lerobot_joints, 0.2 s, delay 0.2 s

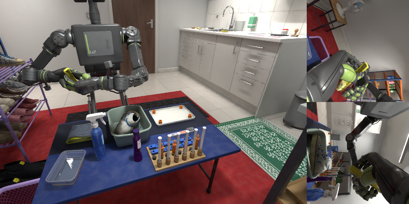R joints -3 48 -1 124 119 -54 -120, 383 -140 340, 68 61 -40, -49 79 37, 37, tips 15 21 124, 21 73 125, 4 73 125, -12 74 122, -27 75 109. L joints 47 -1 -34 66 111 -74 40, 447 -148 413, -75 -61 26, -53 78 32, 17, tips 17 -30 125, 21 -63 127, 4 -61 126, -12 -56 121, -27 -55 109. Torso joints 218. Base. Camera 1190 -15 631, -84 28 -47, 32 95 0
{"right_j1.pos": -3.2, "right_j2.pos": 47.7, "right_j3.pos": -1.5, "right_j4.pos": 124.1, "right_j5.pos": 118.9, "right_j6.pos": -53.9, "right_j7.pos": -120.0, "right_grip.pos": 38, "right_thumb_x.pos": 14.7, "right_thumb_y.pos": 21.2, "right_thumb_z.pos": 124.4, "right_index_x.pos": 21.0, "right_index_y.pos": 73.2, "right_index_z.pos": 125.3, "right_middle_x.pos": 4.0, "right_middle_y.pos": 72.6, "right_middle_z.pos": 124.9, "right_ring_x.pos": -12.4, "right_ring_y.pos": 73.6, "right_ring_z.pos": 121.8, "right_little_x.pos": -27.5, "right_little_y.pos": 74.9, "right_little_z.pos": 109.4, "left_j1.pos": 46.7, "left_j2.pos": -0.6, "left_j3.pos": -34.2, "left_j4.pos": 65.8, "left_j5.pos": 110.8, "left_j6.pos": -74.3, "left_j7.pos": 40.3, "left_grip.pos": 18, "left_thumb_x.pos": 17.4, "left_thumb_y.pos": -30.2, "left_thumb_z.pos": 124.8, "left_index_x.pos": 20.5, "left_index_y.pos": -63.3, "left_index_z.pos": 126.6, "left_middle_x.pos": 3.9, "left_middle_y.pos": -60.8, "left_middle_z.pos": 126.3, "left_ring_x.pos": -12.1, "left_ring_y.pos": -55.9, "left_ring_z.pos": 121.4, "left_little_x.pos": -27.2, "left_little_y.pos": -54.6, "left_little_z.pos": 109.2, "t1.pos": 218.3, "forward.pos": 0.0, "left.pos": 0.0, "turn_left.pos": 0.0}

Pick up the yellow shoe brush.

{"right_j1.pos": -3.2, "right_j2.pos": 48.4, "right_j3.pos": -1.8, "right_j4.pos": 124.0, "right_j5.pos": 119.6, "right_j6.pos": -53.4, "right_j7.pos": -120.6, "right_grip.pos": 4, "right_thumb_x.pos": 15.7, "right_thumb_y.pos": 34.2, "right_thumb_z.pos": 122.7, "right_index_x.pos": 21.1, "right_index_y.pos": 63.3, "right_index_z.pos": 124.6, "right_middle_x.pos": 4.0, "right_middle_y.pos": 64.4, "right_middle_z.pos": 124.2, "right_ring_x.pos": -12.5, "right_ring_y.pos": 60.6, "right_ring_z.pos": 122.0, "right_little_x.pos": -27.7, "right_little_y.pos": 62.4, "right_little_z.pos": 109.5, "left_j1.pos": 46.7, "left_j2.pos": -0.6, "left_j3.pos": -34.2, "left_j4.pos": 65.7, "left_j5.pos": 110.8, "left_j6.pos": -74.4, "left_j7.pos": 40.2, "left_grip.pos": 2, "left_thumb_x.pos": 19.1, "left_thumb_y.pos": -54.3, "left_thumb_z.pos": 116.7, "left_index_x.pos": 20.0, "left_index_y.pos": -47.2, "left_index_z.pos": 121.4, "left_middle_x.pos": 4.0, "left_middle_y.pos": -52.5, "left_middle_z.pos": 122.3, "left_ring_x.pos": -12.1, "left_ring_y.pos": -56.1, "left_ring_z.pos": 121.0, "left_little_x.pos": -27.2, "left_little_y.pos": -54.5, "left_little_z.pos": 109.2, "t1.pos": 218.9, "forward.pos": 0.0, "left.pos": 0.0, "turn_left.pos": 0.0}
